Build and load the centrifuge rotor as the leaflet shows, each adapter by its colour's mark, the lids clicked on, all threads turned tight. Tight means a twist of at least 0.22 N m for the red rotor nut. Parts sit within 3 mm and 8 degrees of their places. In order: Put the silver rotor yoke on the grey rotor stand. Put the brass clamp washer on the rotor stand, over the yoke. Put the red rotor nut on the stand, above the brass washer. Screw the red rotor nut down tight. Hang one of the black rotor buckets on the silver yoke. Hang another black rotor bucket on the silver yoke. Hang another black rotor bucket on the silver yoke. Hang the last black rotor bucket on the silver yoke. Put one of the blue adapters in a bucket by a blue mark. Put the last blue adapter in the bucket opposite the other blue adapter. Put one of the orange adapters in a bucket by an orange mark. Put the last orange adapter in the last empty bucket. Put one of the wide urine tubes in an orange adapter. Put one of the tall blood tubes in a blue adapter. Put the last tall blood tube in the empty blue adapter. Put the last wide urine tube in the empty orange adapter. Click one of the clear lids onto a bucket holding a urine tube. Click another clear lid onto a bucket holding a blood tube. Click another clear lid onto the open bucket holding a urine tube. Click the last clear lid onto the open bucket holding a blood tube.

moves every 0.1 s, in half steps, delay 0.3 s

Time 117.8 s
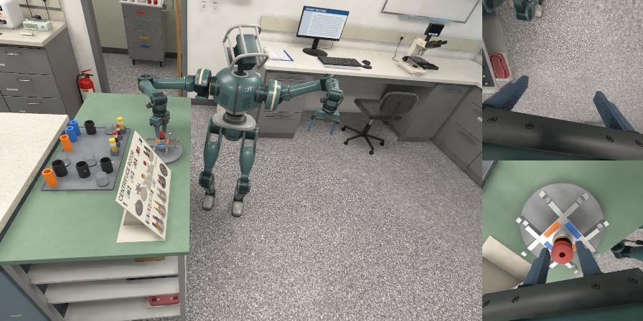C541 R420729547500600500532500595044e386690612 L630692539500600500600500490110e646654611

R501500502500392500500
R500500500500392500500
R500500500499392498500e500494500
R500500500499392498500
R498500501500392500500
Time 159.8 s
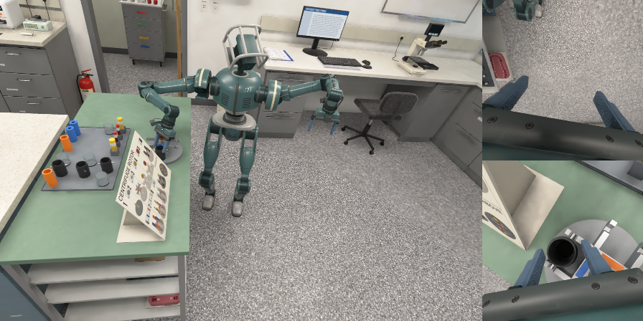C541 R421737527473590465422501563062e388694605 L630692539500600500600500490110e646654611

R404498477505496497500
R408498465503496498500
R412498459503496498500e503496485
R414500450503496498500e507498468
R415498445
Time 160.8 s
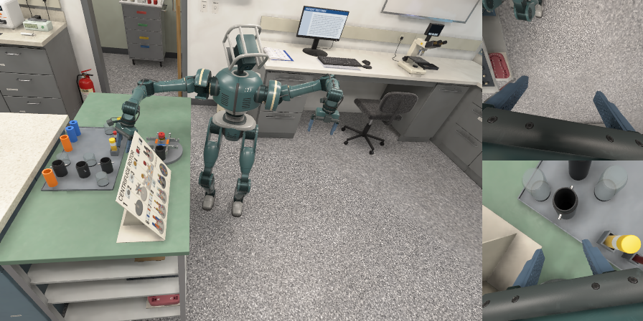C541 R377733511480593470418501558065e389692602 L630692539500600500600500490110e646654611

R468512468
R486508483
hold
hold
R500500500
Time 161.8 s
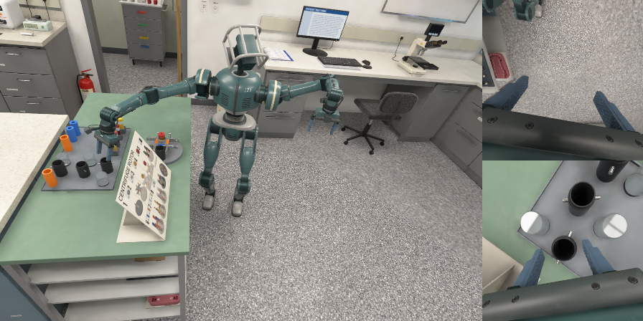C541 R361735497481594472417500556065e399692582 L630692539500600500600500490110e646654611

R500524500500484500500
R500528500500490500500
R500526500
R500518500
hold
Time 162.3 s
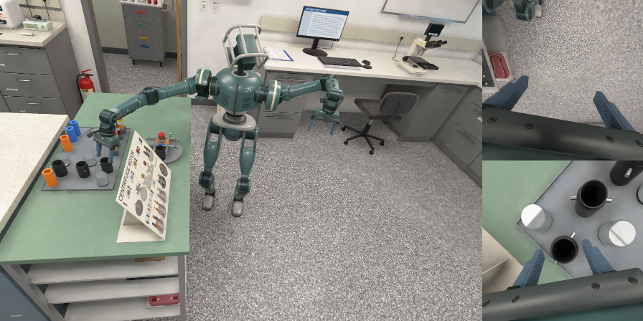C541 R362739496485594469410500543065e399694583 L630692539500600500600500490110e646654611

R500502500
R500500500500500500460
R500500500500500500460
R500500500500500500460
R500500500500500500460
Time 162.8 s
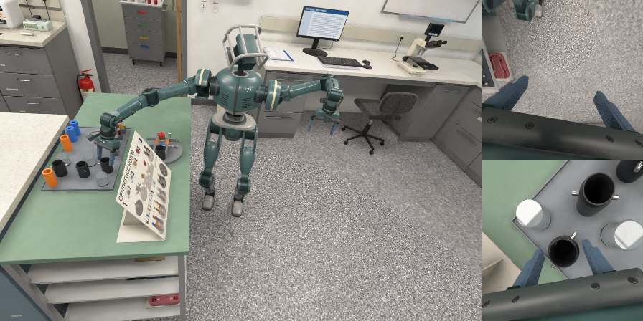C541 R362743496486594469409500541065e399695583 L630692539500600500600500490110e646654611

R500500500500500500490
R500500500500500500490
R500498500500500500490
R500488500
R500476500
R500464500
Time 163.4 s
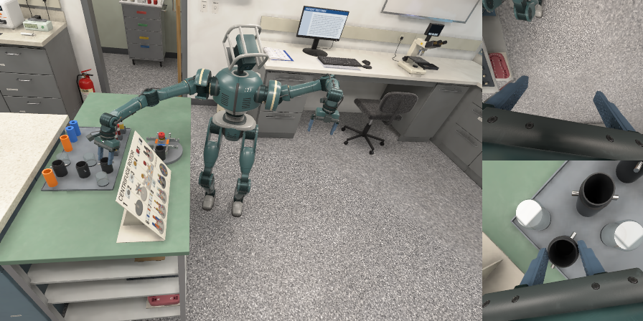C541 R362743496486594469409500541050e399695583 L630692539500600500600500490110e646654611

R500462500
R500476500
R500492500
hold
hold
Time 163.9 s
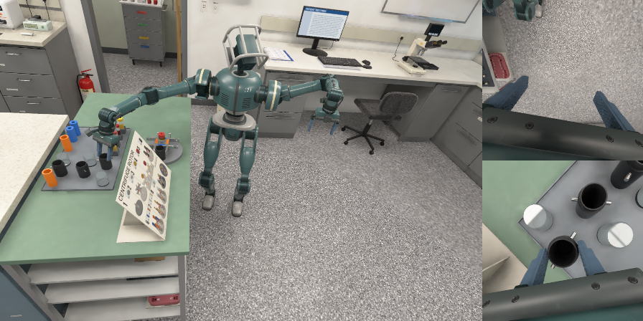C541 R362736496486594469409500541050e398693583 L630692539500600500600500490110e646654611

R523488512500488500500
R548476528500478500500
R565466541500470500500
R575464547501466497500
R575464547501464497500
R577462546502464499500
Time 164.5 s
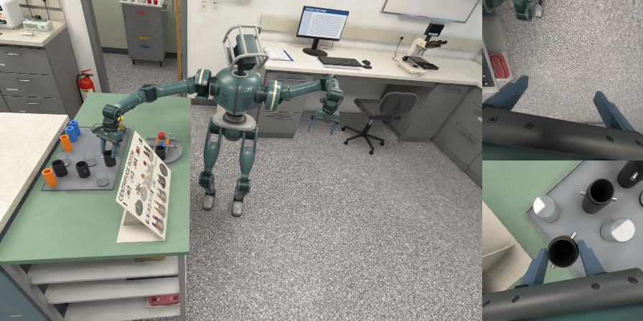C541 R368732500489594467405499531050e395693588 L630692539500600500600500490110e646654611

R578462547502464499500
R576462548501464497500
R576462548499464498500
R576464548500464500500
R578462547502464499500
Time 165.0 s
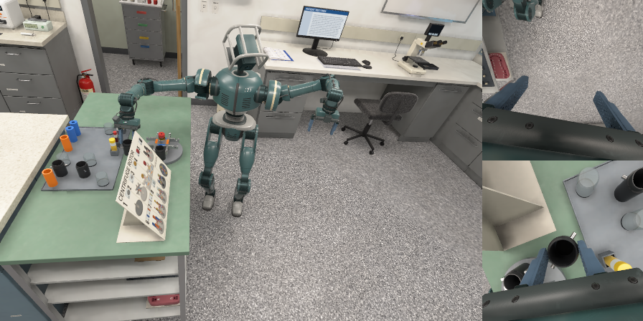C541 R389722513500594466400499498050e388691604 L630692539500600500600500490110e646654611

R579460549502464499500
R577462550501464497500
R576464548501464497500
R576476548500464500500
R577488550500464500500
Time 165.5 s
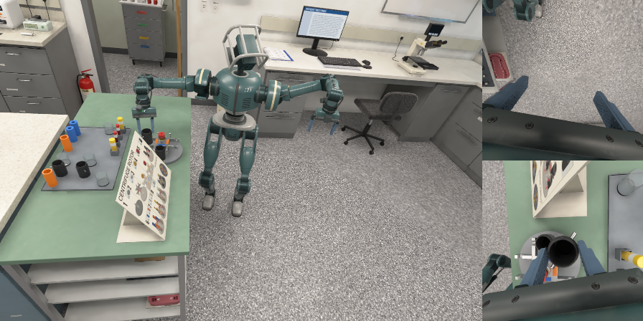C541 R410712527511594468406499465050e386689612 L630692539500600500600500490110e646654611

R577498550501464497500
R575512549501464497500
R563540542502470499500
R548564532500476500500
R531564521500484500500
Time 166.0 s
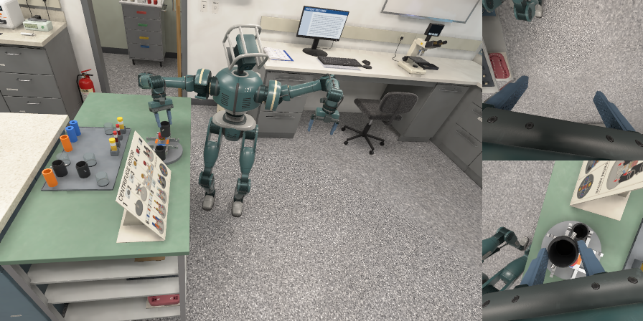C541 R430708541522594473423500436050e385688615 L630692539500600500600500490110e646654611

R517548513502492499500
R507526505
hold
hold
hold
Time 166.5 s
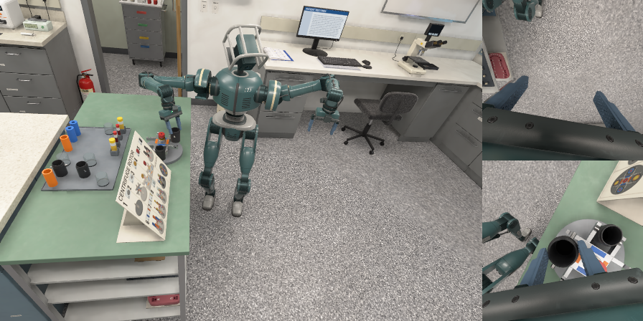C541 R440723547526594478434500425050e385689620 L630692539500600500600500490110e646654611

R501500502497498499500
R499504503
R499508503
R501514502
R500522500
R498528501
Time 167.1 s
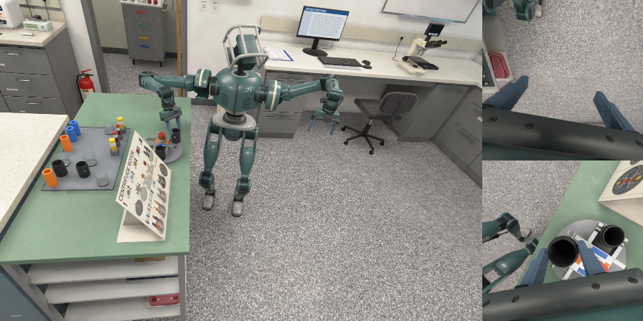C541 R440724548526594477435500424050e385689621 L630692539500600500600500490110e646654611

R498536501
R500542500
R500544500
R500540500
R501530502
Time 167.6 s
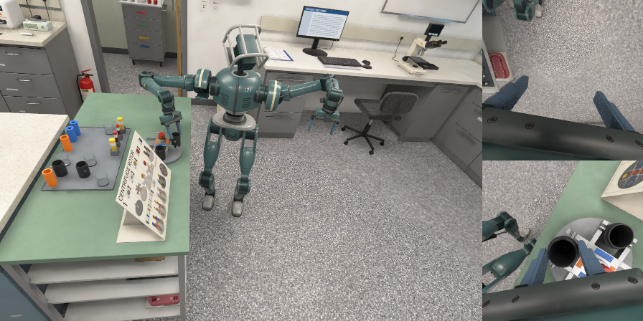C541 R440732548526594477435500424050e385689623 L630692539500600500600500490110e646654611

R500520500
R500508500
hold
hold
R500504500500500500511
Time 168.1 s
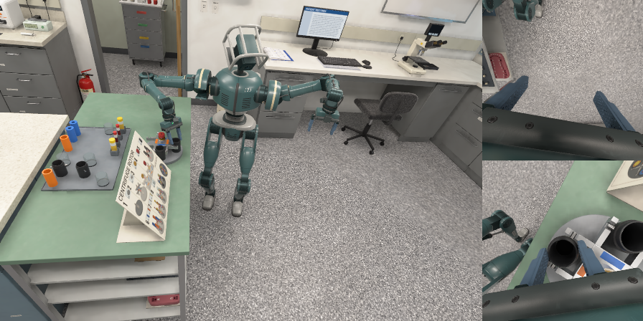C541 R440740547526594477435500424050e385690623 L630692539500600500600500490110e646654611

hold
hold
R500500500
R500488500
R500466500
R500444500
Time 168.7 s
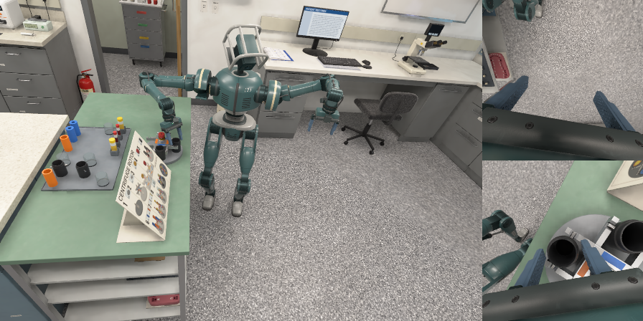C541 R440740548526594477435499424061e385690624 L630692539500600500600500490110e646654611

R502426499
R502422499e500490484
R502430499e499490482
R500452500e499494487
R500480500e500498493
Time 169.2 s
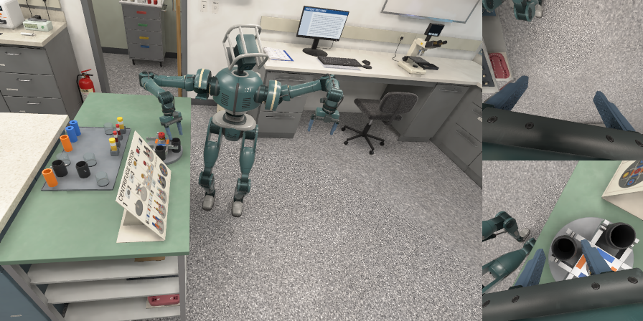C541 R440729548526594477435499424061e385689623 L630692539500600500600500490110e646654611

Re499500498
hold
R500500500
B503501500
B510502500
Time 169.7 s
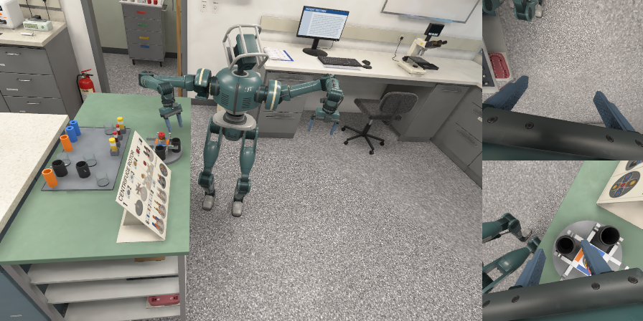C541 R440718548526594477435499424061e385688620 L630692539500600500600500490110e646654611

B520504500
B530507500
B539510500
B546511500
B553512500
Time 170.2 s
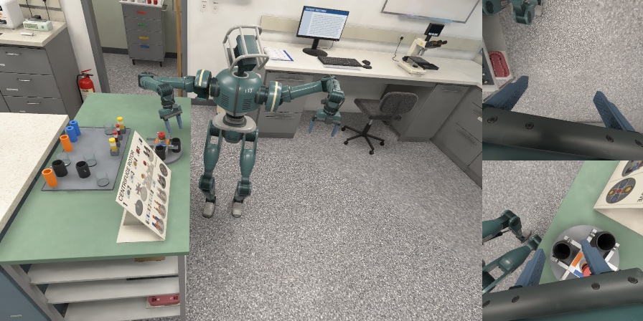C541 R441718542526594477435499424061e385688616 L630692534500600499600500490110e647654606

B558514500
B563515500
B565516500
B564515500
B563515500
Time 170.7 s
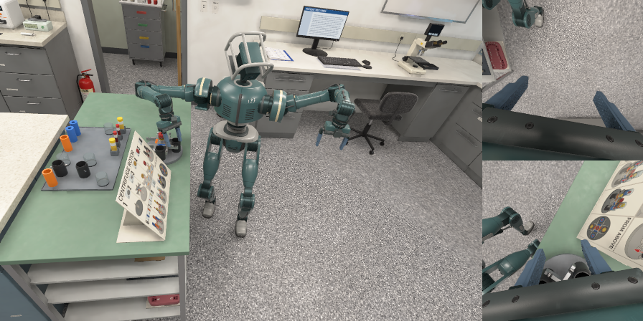C541 R445718513526594477435499424061e389688589 L634692505500600499600500490110e650654579

B560514500
B556513501
B550512501
B543510500
B534508499
